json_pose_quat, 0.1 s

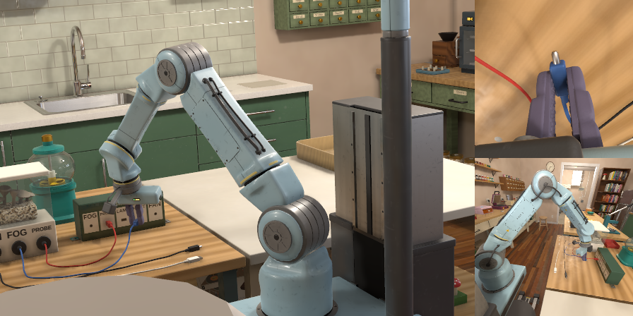R 239 -500 70, -15 -18 -97, -80 60 1, 11. Camera 774 1333 653, -40 -89 -23, -90 42 -6
{"arm": {"position": [0.239, -0.500, 0.070], "rotation": [0.107, 0.444, -0.888, 0.048], "gripper": 0.011}}

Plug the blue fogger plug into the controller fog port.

{"arm": {"position": [0.276, -0.519, 0.070], "rotation": [0.098, 0.558, -0.822, 0.064], "gripper": 0.000}}
